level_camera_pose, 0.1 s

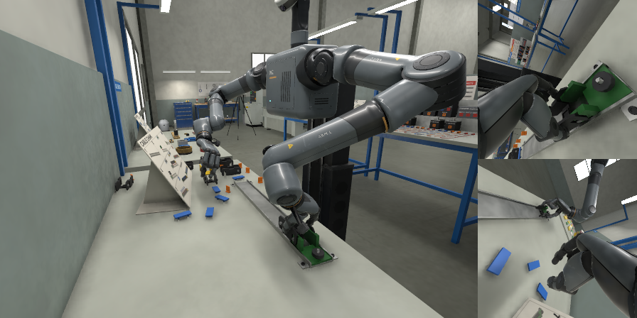R -129 285 826, -26 86 -44, 61 -21 -76, 14, tips 17 25 124, 25 67 125, 6 44 75, -13 40 66. L 155 367 590, -17 89 43, -88 6 -48, 35, tips 13 -9 123, 26 -76 125, 6 -45 63, -14 -43 57. Base. Camera 410, -1 27 96, 100 3 0
R468571456474586456561479424014t500500500i500500500m500500500r500500500 L539592397483589543412506452035t500500500i500500500m500500500r500500500 B500500500

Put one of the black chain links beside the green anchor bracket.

L538592397484589543412507453018t506471496i498524494
